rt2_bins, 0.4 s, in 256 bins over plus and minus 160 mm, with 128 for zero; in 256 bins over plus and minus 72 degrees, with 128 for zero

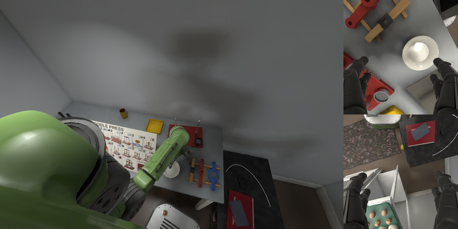R 206 -561 262, 0 0 -100, 100 1 0, 126, tips 18 -74 147, 18 74 147, -18 74 147, -18 -74 147. L 396 151 102, 1 -1 -100, -90 43 -1, 126, tips 19 71 147, 18 -71 147, -18 -71 147, -18 71 147. Base. Head 28 50. Camera 100 35 883, 57 30 -77, 47 -88 0

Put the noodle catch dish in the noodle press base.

0 127 128 128 128 128 128 0 128 128 128 128 128 128 128 128 128 128 128 128 91 141 107 128 128 128 1 128 128 128 128 128 128 128 128 128 128 128 128 128 128 128 128 128
